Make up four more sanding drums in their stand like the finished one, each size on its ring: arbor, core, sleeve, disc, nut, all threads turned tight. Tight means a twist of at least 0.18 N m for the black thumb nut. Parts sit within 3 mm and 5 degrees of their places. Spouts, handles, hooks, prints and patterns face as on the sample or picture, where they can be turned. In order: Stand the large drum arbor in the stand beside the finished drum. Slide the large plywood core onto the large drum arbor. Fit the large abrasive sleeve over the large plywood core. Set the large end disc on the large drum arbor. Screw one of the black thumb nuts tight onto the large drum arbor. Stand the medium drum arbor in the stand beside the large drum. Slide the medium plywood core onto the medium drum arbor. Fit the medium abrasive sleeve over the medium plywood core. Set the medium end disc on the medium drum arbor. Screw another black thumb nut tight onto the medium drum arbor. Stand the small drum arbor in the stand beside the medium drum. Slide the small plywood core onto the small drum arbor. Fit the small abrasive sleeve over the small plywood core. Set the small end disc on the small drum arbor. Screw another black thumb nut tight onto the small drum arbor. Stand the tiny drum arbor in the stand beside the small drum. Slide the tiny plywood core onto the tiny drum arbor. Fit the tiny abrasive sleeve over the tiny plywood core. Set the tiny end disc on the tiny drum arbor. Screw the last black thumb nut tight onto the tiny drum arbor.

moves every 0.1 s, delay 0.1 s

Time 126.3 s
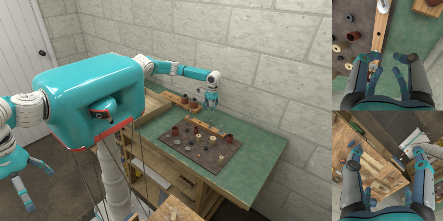C535 R407611325495600493568509573126t500427623i572500623m500572623r428500623e335573326 L569686523500600501470499595036t500525623i525500623m500476623r475500623e506632555

L524503453499488499500e531518460
L521507458499490500500
L517511465499491500500
L510512477500493499500
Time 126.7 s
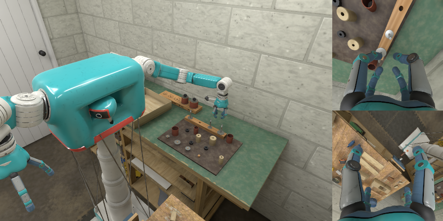C535 R407611325495600493568509573126t500427623i572500623m500572623r428500623e335573326 L580687503500600501453499588036t500525623i525500623m500476623r475500623e520638539

L504511488500496499500
L501509495
L499506498
L498503499
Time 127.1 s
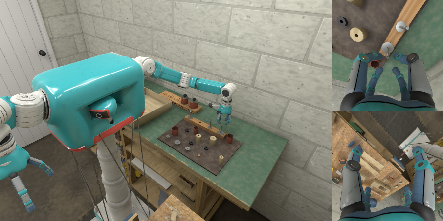C535 R407611325495600493568509573126t500427623i572500623m500572623r428500623e335573326 L585693494500600501445499584036t500525623i525500623m500476623r475500623e523641532

hold
hold
L498500499
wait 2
L497512499
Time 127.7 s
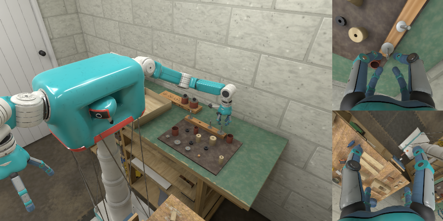C535 R407611325495600493568509573126t500427623i572500623m500572623r428500623e335573326 L585694494500600501445500584036t500525623i525500623m500476623r475500623e523642532

L497524499
L497528500
L497526499
L497519499
